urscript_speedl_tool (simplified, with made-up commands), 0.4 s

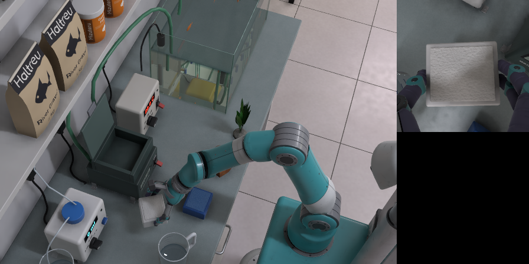R -61 1431 732, -56 82 -14, -24 1 97, 75, tips 0 -46 123, 10 44 123, -10 44 123. Camera 1526, 4 82 57, 100 -4 0

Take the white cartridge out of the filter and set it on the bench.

speedl(in_tool([-0.076, 0.003, 0.107, 0.02, -0.01, -0.03]), a=5)
rq_move(110)
set_thumb([0.000, 0.000, 0.000])
set_index([0.000, 0.000, 0.000])
set_middle([0.000, 0.000, 0.000])
